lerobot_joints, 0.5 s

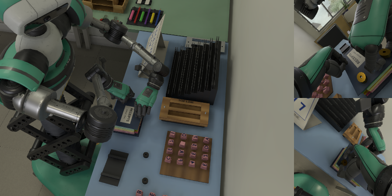R joints 86 12 -113 124 -146 89 -66, 302 66 61, -2 1 -100, 99 13 -2, 14, tips 18 26 106, 18 64 106, 7 45 63, -10 42 56, -22 42 50. L joints 44 30 -52 91 100 -73 -73, 396 -16 77, -11 -33 -94, 33 88 -35, 0, tips 15 -44 117, 24 -50 126, 4 -44 122, -10 -42 60, -21 -40 54. Torso joints 272. Base. Camera 562 -762 1184, -11 60 -79, 98 18 0
{"right_j1.pos": 85.8, "right_j2.pos": 12.4, "right_j3.pos": -113.1, "right_j4.pos": 124.3, "right_j5.pos": -146.5, "right_j6.pos": 88.5, "right_j7.pos": -65.7, "right_grip.pos": 15, "right_thumb_x.pos": 17.7, "right_thumb_y.pos": 25.8, "right_thumb_z.pos": 106.0, "right_index_x.pos": 18.3, "right_index_y.pos": 64.2, "right_index_z.pos": 106.1, "right_middle_x.pos": 6.6, "right_middle_y.pos": 45.5, "right_middle_z.pos": 62.5, "right_ring_x.pos": -10.0, "right_ring_y.pos": 42.0, "right_ring_z.pos": 56.1, "right_little_x.pos": -21.9, "right_little_y.pos": 41.9, "right_little_z.pos": 50.4, "left_j1.pos": 43.5, "left_j2.pos": 29.8, "left_j3.pos": -51.7, "left_j4.pos": 91.1, "left_j5.pos": 100.3, "left_j6.pos": -73.0, "left_j7.pos": -73.0, "left_grip.pos": 0, "left_thumb_x.pos": 15.0, "left_thumb_y.pos": -44.4, "left_thumb_z.pos": 116.7, "left_index_x.pos": 24.1, "left_index_y.pos": -49.8, "left_index_z.pos": 125.5, "left_middle_x.pos": 3.9, "left_middle_y.pos": -43.6, "left_middle_z.pos": 121.9, "left_ring_x.pos": -10.0, "left_ring_y.pos": -41.6, "left_ring_z.pos": 60.1, "left_little_x.pos": -21.2, "left_little_y.pos": -40.2, "left_little_z.pos": 54.3, "t1.pos": 272.5, "forward.pos": 0.0, "left.pos": 0.0, "turn_left.pos": 0.0}

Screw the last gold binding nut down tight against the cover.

{"right_j1.pos": 107.8, "right_j2.pos": 19.6, "right_j3.pos": -130.5, "right_j4.pos": 121.9, "right_j5.pos": -138.0, "right_j6.pos": 24.2, "right_j7.pos": -121.4, "right_grip.pos": 13, "right_thumb_x.pos": 17.3, "right_thumb_y.pos": 25.3, "right_thumb_z.pos": 106.0, "right_index_x.pos": 17.7, "right_index_y.pos": 62.6, "right_index_z.pos": 107.8, "right_middle_x.pos": 6.6, "right_middle_y.pos": 43.5, "right_middle_z.pos": 74.5, "right_ring_x.pos": -10.0, "right_ring_y.pos": 40.0, "right_ring_z.pos": 66.1, "right_little_x.pos": -20.9, "right_little_y.pos": 38.9, "right_little_z.pos": 59.4, "left_j1.pos": 43.3, "left_j2.pos": 29.6, "left_j3.pos": -52.0, "left_j4.pos": 90.1, "left_j5.pos": 100.2, "left_j6.pos": -73.2, "left_j7.pos": -73.6, "left_grip.pos": 0, "left_thumb_x.pos": 10.4, "left_thumb_y.pos": -39.9, "left_thumb_z.pos": 118.3, "left_index_x.pos": 23.5, "left_index_y.pos": -48.0, "left_index_z.pos": 124.9, "left_middle_x.pos": 1.8, "left_middle_y.pos": -53.3, "left_middle_z.pos": 127.3, "left_ring_x.pos": -10.1, "left_ring_y.pos": -41.7, "left_ring_z.pos": 60.2, "left_little_x.pos": -21.0, "left_little_y.pos": -41.0, "left_little_z.pos": 53.9, "t1.pos": 272.0, "forward.pos": 0.0, "left.pos": 0.0, "turn_left.pos": 0.0}
